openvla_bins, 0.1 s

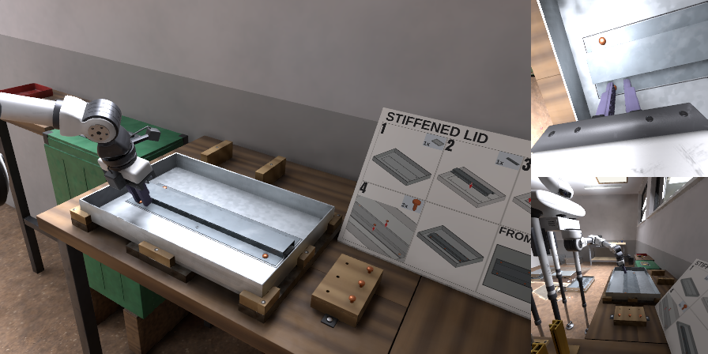R -280 48 945, 13 69 72, 85 30 -44, 16. Base. Camera 540, 5 -88 -47

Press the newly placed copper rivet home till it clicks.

128 121 124 128 128 128 38 128 128 128
